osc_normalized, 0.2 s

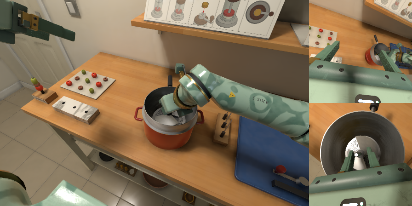R 466 118 1005, 33 37 -87, 74 -67 0, 35. L 371 403 1245, 77 -22 -60, -11 -97 21, 110. Base. Camera 133 32 1392, 63 27 -73, 40 -92 0

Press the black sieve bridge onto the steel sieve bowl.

[0.000, -0.003, 0.008, 0.000, 0.000, 0.000, 0.37, 0.000, 0.000, 0.000, 0.000, 0.000, 0.000, -1.00, 0.000, 0.000, 0.000]
